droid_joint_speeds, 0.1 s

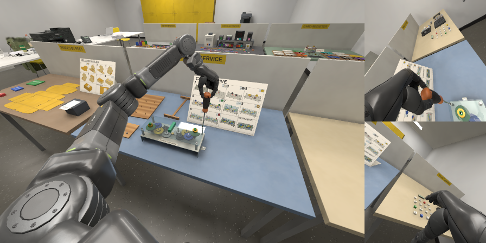R joints -31 63 46 131 58 -53 22, 406 -412 222, 42 2 -91, 91 4 42, 96, tips 15 -12 123, 21 106 124, 4 106 125, -13 107 122, -28 104 102. L joints 88 47 -58 71 95 -83 -28, 577 290 291, 0 0 -100, -63 77 0, 12, tips 16 -27 125, 16 -62 126, 7 -45 62, -11 -43 56, -22 -42 51. Torso joints 291. Base. Head 37 38. Camera 81 51 591, 60 47 -64, 60 -80 -3

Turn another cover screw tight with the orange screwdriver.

[0.00, 0.00, 0.00, 0.00, 0.00, 0.00, 0.00, 0.00, 0.000, 0.000, 0.000, 0.000, 0.000, 0.000, 0.000, 0.000, 0.000, 0.000, 0.000, 0.000, 0.000, 0.000, 0.000, -0.01, 0.20, -0.13, 0.56, -0.63, 0.30, 1.48, 1.00, 0.000, 0.000, 0.000, 0.000, 0.000, 0.000, 0.000, 0.000, 0.000, 0.000, 0.000, 0.000, 0.000, 0.000, 0.000, 0.000, 0.000, 0.000, 0.00, 0.00, 0.00]
